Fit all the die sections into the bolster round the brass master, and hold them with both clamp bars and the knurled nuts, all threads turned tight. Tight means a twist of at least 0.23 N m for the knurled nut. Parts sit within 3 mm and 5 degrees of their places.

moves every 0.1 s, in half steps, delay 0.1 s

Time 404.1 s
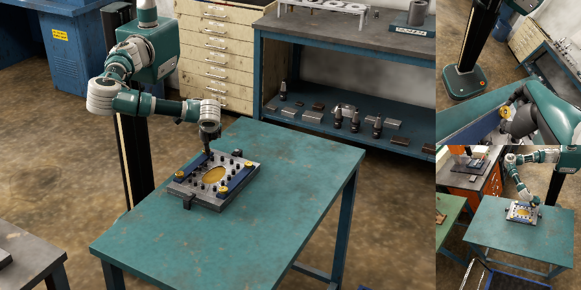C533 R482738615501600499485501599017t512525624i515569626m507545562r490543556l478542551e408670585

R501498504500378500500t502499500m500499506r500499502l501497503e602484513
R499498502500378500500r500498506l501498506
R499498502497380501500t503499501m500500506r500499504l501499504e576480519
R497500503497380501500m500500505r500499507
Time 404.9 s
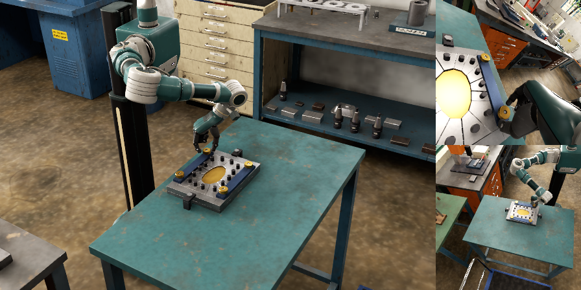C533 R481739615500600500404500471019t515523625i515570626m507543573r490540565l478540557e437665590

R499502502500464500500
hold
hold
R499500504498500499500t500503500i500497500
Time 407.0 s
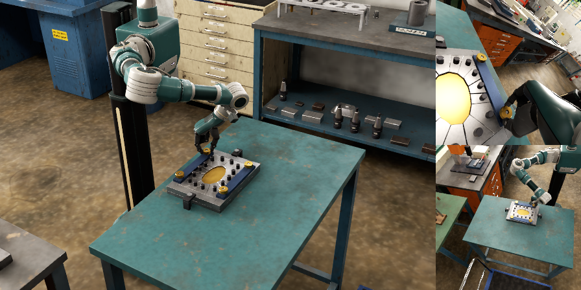C533 R482739614500600498400500491008t508530623i517563625m507544564r490541557l478541552e437665590

R499498502501504498500t517536483
R499498502501516498500
R500498500500526500500t517537483i505466483r500502499e492500497
R500498500500520500500
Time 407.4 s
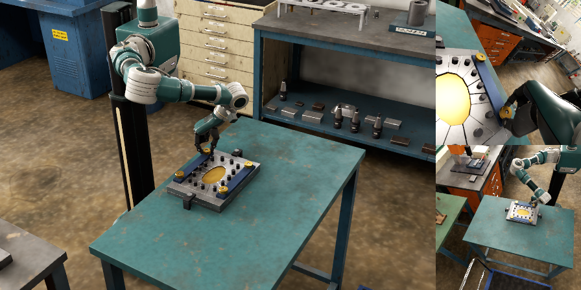C533 R482739614501600499400501495009t509530624i517563625m507545563r490542556l478542551e437665590

hold
Rt518537482
hold
R500498500500504500500
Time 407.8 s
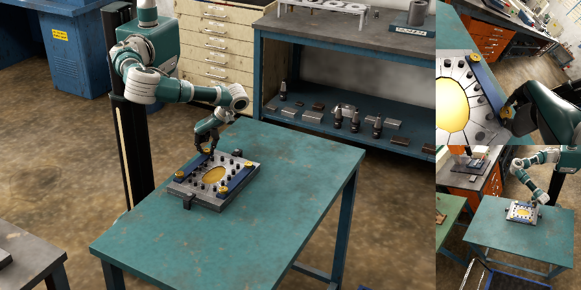C533 R482739614500600499400500503009t509530624i517563625m507545563r490543556l478542551e436665590

R499498502500516500500
R499498502500526500500t519537482i506466483
R499498502500520500500
hold
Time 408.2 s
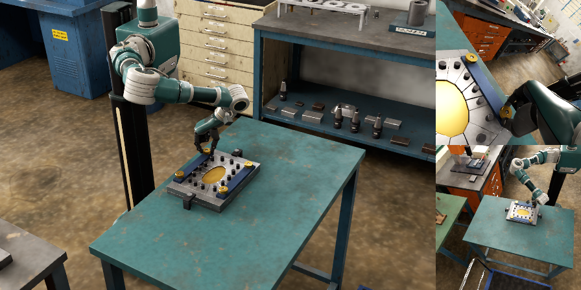C533 R482739614500600499401500512009t510530624i517563625m507545563r490543556l478542551e436665589

Ri507467484
hold
R499498502t514529489i505474490
Rt504511498i501491498
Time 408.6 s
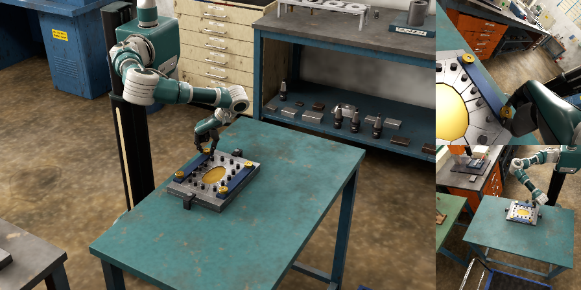C533 R482739614500600499401500515010t513529624i515563625m507545563r490543556l478542551e435665589

Rt499500500i500501500
Rt499499500
Rt501499499i500501499
Rt501498500i500501500
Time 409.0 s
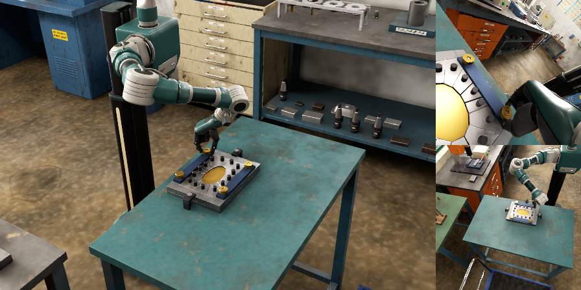C533 R482739614500600499401500515013t511527625i515566626m507545563r490543556l478542551e435665589

Rt502494500i500505500m500500502r500499501l500499501
Rt502493500i500509500m500499505r500499502
Rt502495500i500506500m500500506r500498506l501498505
Rt502499500i500501500m499500506r500499504l501499504
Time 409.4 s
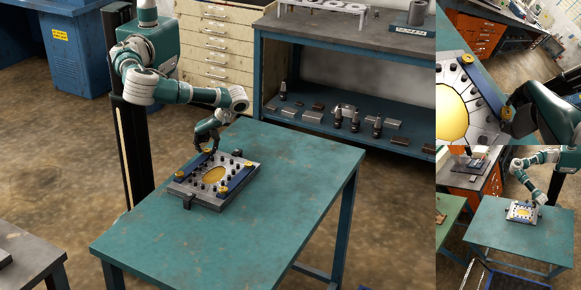C533 R482739614500600499401500515021t513522624i515571625m507545565r490542557l478541551e435665589

Rm499500505r500499506l501499506
Ri500499500m500499504r500499505
Rm500500502l500499503
Rm500500502r500500502
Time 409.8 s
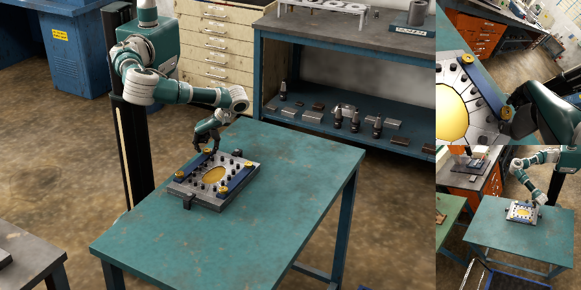C533 R482739614500600499401500515022t515521624i515573625m506544572r490540564l479540558e435665589

Rl500500501
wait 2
R500498506t500502500i500498500
R499496508500494500500t501508499i501492499m500500499r500500499l500500499
R500494506500476500500t500502500i500497500m500500501r500499500l501500500
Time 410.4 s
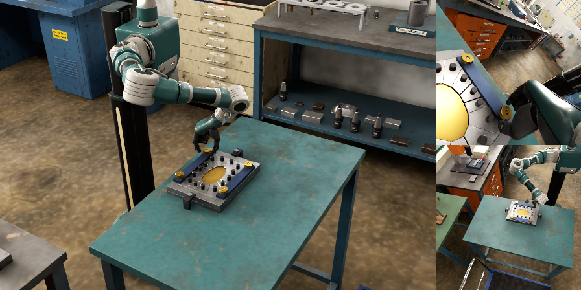C533 R482739614500600499401500515021t515522624i515572625m506544574r490540566l479539559e435665589

R499492504498458499500i500501500r500500501
R499498504498448499500m500500501r500500501l500500501e513488507
R499504504500450500500
R499506502500468500500t500499500
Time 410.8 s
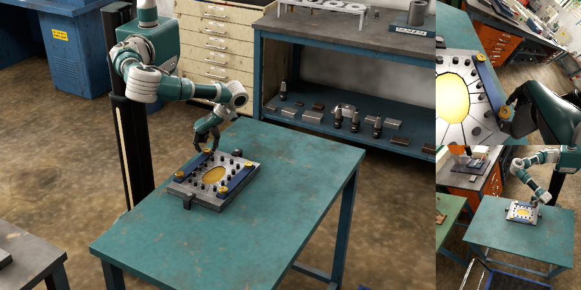C533 R482739615501600499401500486019t515524624i516571625m506544575r490540566l479539560e437664590

R499502502
R499500504500498500500
hold
Rt500503500i499498500
R499498502t500505500i499496500
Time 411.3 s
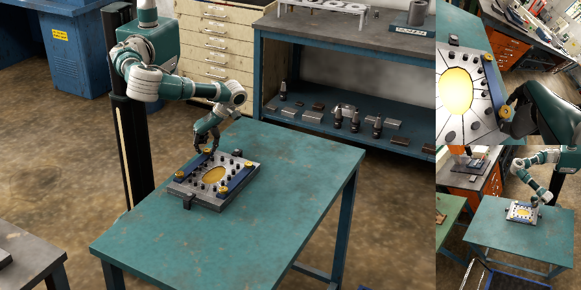C533 R482739615501600499403500476019t515523624i516571625m506544575r490540566l478539560e438663591

Ri500496500
Rt500504500i500495500
Rt500499500i500495500
Ri500495500
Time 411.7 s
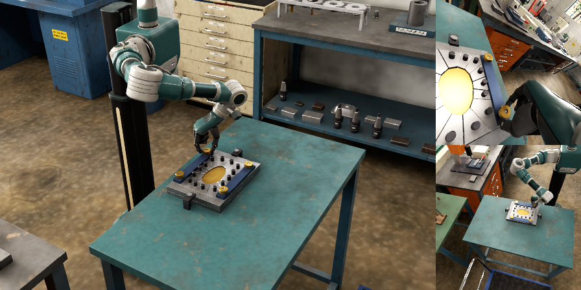C533 R482739615501600499403500476013t515527624i515566626m506544575r490540566l478539560e438663591

R499500502500502500500t501508498i501493498m500500499r500500499l500500499
R499500502500510500500t502523493i503480492m500500497r500500497l501500497
R499500502500520500500t504535486i506468485
R499498502500530500500t504536484i507466483m500500497r500500497l501500497
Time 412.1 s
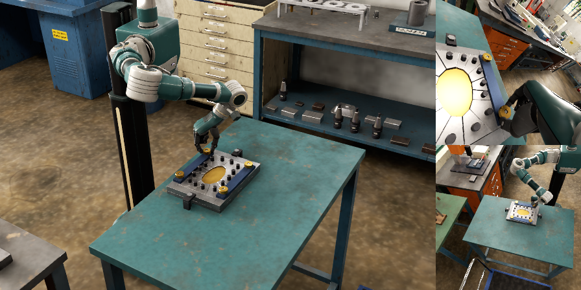C533 R482739615500600499402500481010t515528624i515564625m506544573r490540564l479539558e438664590

R500498500498536499500t505536484m500500497r500500497l501500497
R500498500498538499500m500500497r500500497
R499498502500538500500m500500497r500500497l500500498
R499498502500536500500t510535484m500500497r500500497l500500498
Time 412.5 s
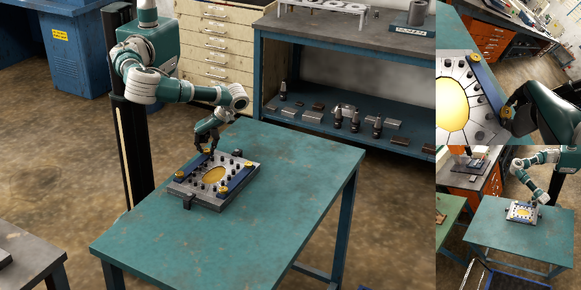C533 R482739614500600498400501509009t509530623i516563625m506544569r490540560l479539554e436665590

R499498502500530500500
R499498504500518500500t514535485m500500497r500501498l500501498
hold
Rt516535484i506468484m500500497r499501498
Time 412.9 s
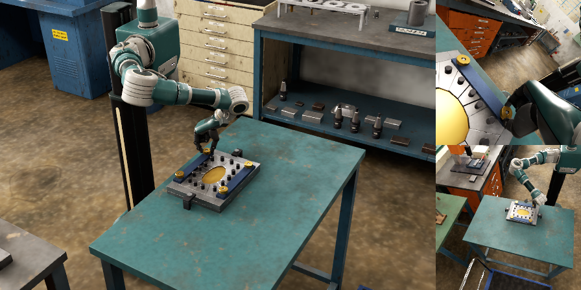C533 R481739614500600498403500523008t507530623i516562625m507544566r491540558l479540552e435666589

hold
R499498502501504498500t517536484m500501498r500501499l500501499
R499498502501514498500
R499498502500524500500
R500498500500520500500t519536484i506469485r499502499
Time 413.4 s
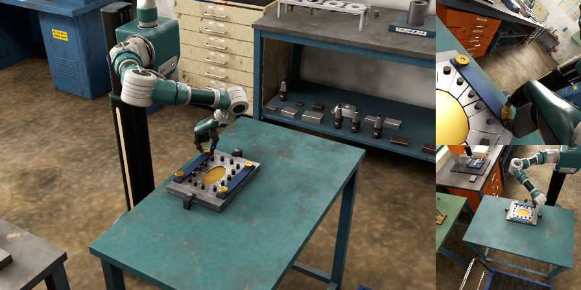C533 R481739614500600499404501528009t507530623i516563625m507545563r490541556l478541551e433666589

R499498502500510500500
R499498502t521536483
hold
R499498502500504500500
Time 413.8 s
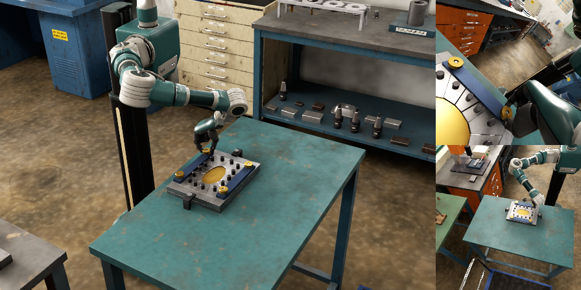C533 R481739614500600499406500534009t507530623i516563625m507545563r490543556l478541551e433666588

R499498502500516500500
R499498502500526500500t522537482e486494497
R499498502500522500500
R499498502498512499500
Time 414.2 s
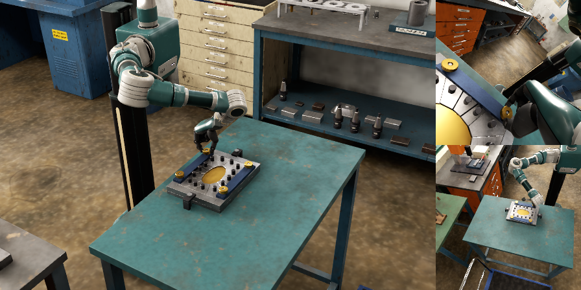C533 R481739614500600499410500544009t507530623i516563625m507545563r490543556l478541551e432666588

hold
hold
R499498502500516500500
R499498504500528500500
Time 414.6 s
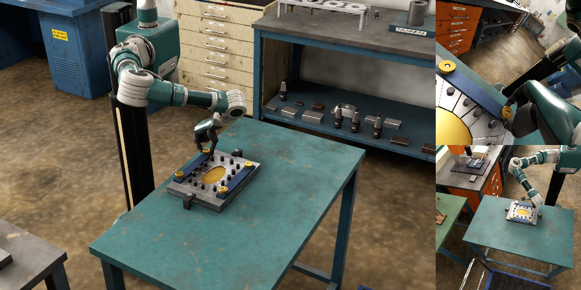C533 R481739614500600498411501545009t507530623i516563625m507545563r490543556l478541551e431666588

R499498504500524500500
hold
R499498502
hold
R499498502501506498500
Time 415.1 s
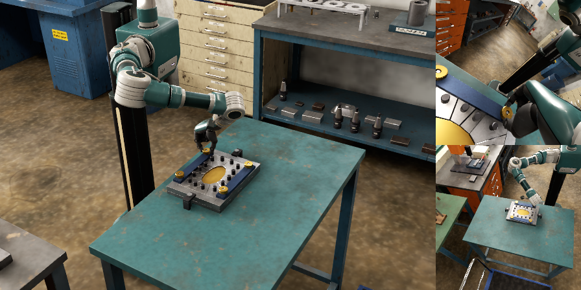C533 R481739614500600498417501555009t507529623i516563625m507545563r490543556l478541551e430666588

R499498504501516498500
R499498504500526500500
R499498504500524500500
hold
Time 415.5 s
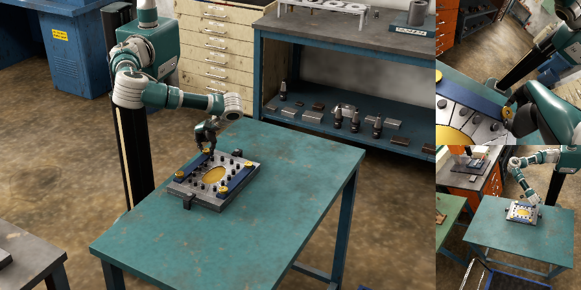C533 R481739614500600499423501563009t506529623i517563625m507545563r490543556l478541551e428667587

hold
R499498502500516500500
R499498502500528500500
R499498502500524500500
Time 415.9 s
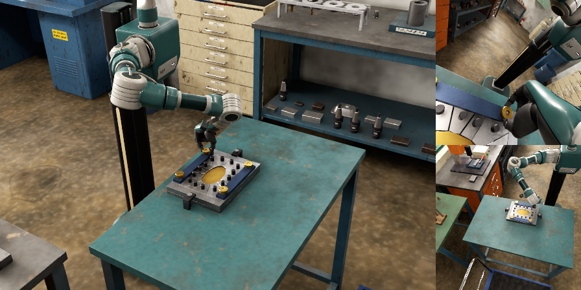C533 R481739614500600499428501569009t505530623i517563625m507545563r490543556l478541551e426667587

hold
hold
Rt516529490i503476490
Rt507510498i500491497
Rt500499500i499501500
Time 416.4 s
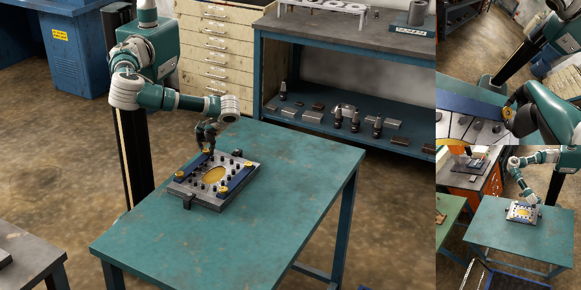C533 R481739614500600499432501573008t504530623i518562625m507545563r490543556l478541551e425667587

R497498501t500498500i497502500
Rt501498500i499502500
Rt501498500i499502500
Rt503493500i499505500m500500502r500499501l500499501
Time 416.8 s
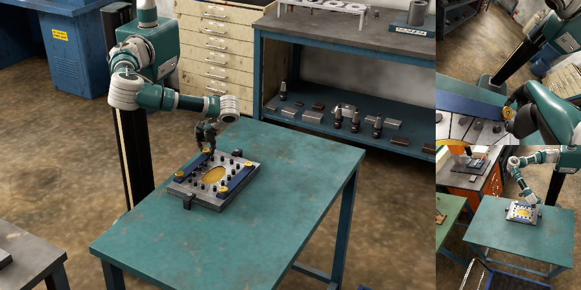C533 R481739614500600499433501574013t503528623i517565625m507545563r490543556l478541551e424667586

Rt507492501i498509500m500499506r500499502l501498503
Rt509495501m500498507r500498506l501498505
Rt507499501i499502500m500499507r500499504
Rt507500501i500498500m500500505
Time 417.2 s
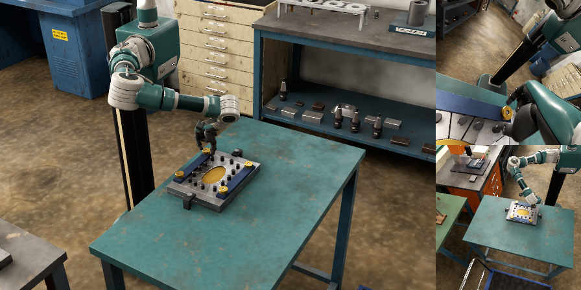C533 R481739614500600499433501574023t508521623i515574625m507544568r490541559l479539554e424667586

Rt508500501m500500504r500498503l500500502
R497500501t507499501i500499500r500498503
Rr500499503l500500502
Rt502498501
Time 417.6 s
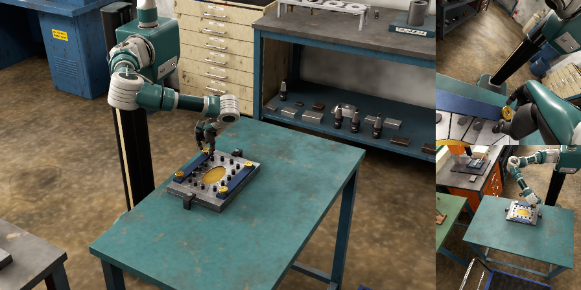C533 R481739614500600499433501574020t516523624i515572625m507543574r490539563l478539557e424667586

Rr500501502l501500502
Rt500498501
R499498502t499495500i500503500
R499486502t499488500i500508500
R499472502t498486500
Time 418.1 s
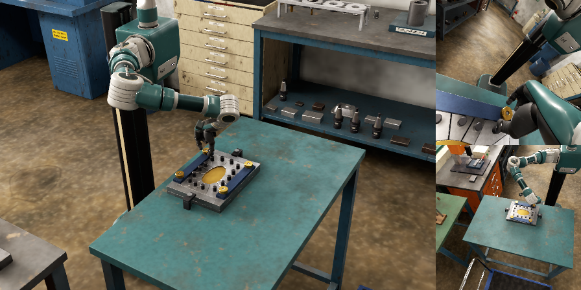C533 R481739614500600499433501574022t518522625i515574625m507543574r490540566l479539559e424667586

R501450504
R498432506t499499499
R493412508t499503499
R487398512e480464503
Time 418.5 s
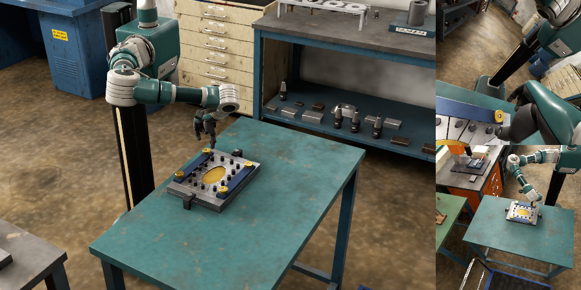C533 R480725614500600499433501575035t516511624i515580625m507543574r490540566l479539560e421663587

R475394523t499502500e473464503
R463402533502500501500e463472502
R448436543e458488500
R443470547e454498498
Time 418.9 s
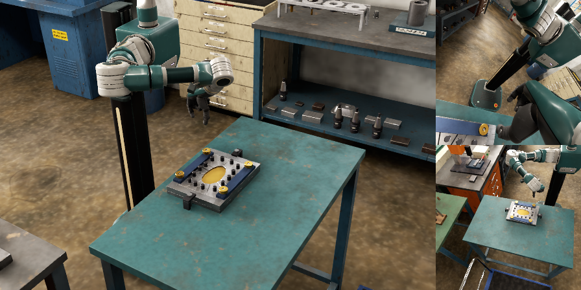C533 R475708619500600499433501575033t515513624i515580625m507543574r490540566l479539560e417658587

R451492542
R463498531
R481500519502500501500
hold
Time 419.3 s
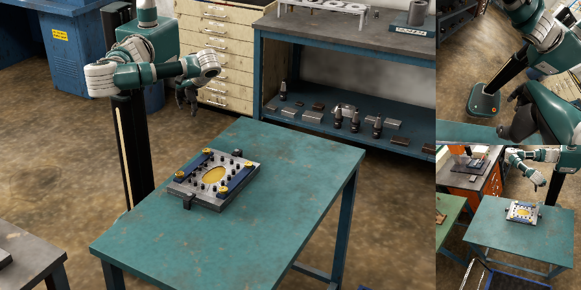C533 R465706626500600499434501575033t515513624i515580625m507543574r490540566l479539560e409658587

hold
hold
hold
hold
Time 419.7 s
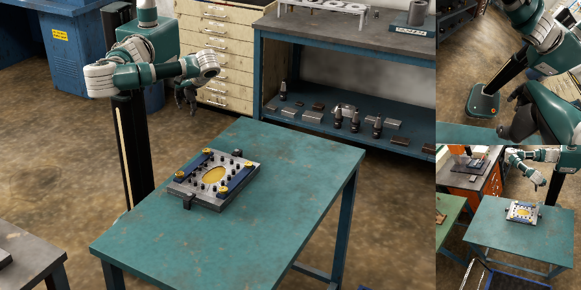C533 R465706626500600500433500575033t515513624i515580625m507543574r490540566l479539560e408658587

hold
hold
hold
hold
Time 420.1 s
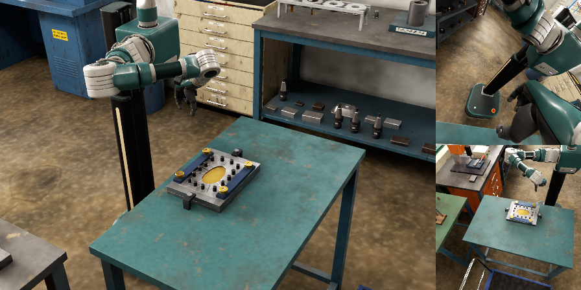C533 R465706626500600500433500575033t515513624i515580625m507543574r490540566l479539560e408658587

hold
hold
hold
hold
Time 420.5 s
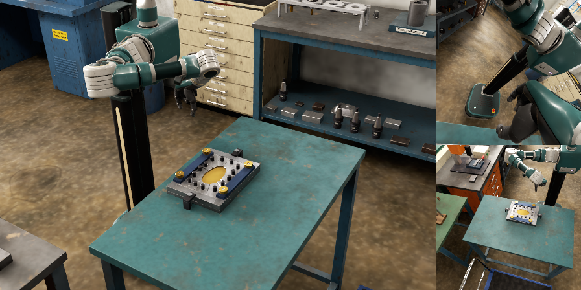C533 R465706626500600500433500575033t515513624i515580625m507543574r490540566l479539560e408658587

done
